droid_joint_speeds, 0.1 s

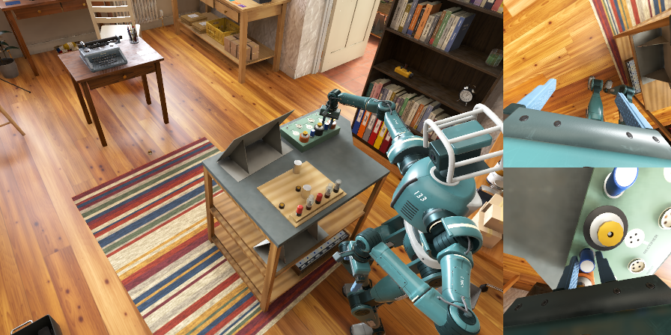R joints 42 92 -57 52 -79 79 69, 278 -744 90, 1 0 -100, 94 -33 0, 32. L joints 111 67 -101 123 -78 93 -124, 367 271 208, 0 0 -100, 0 -100 0, 110. Torso joints 356. Base. Camera 770 847 1282, -3 -71 -70, -100 -1 5

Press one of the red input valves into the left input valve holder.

[0.13, 0.10, 0.21, 0.10, -0.17, 0.29, 0.07, 0.71, 0.00, 0.01, 0.00, 0.00, 0.00, 0.00, 0.00, 0.00, -0.001, 0.000, 0.000, 0.00]
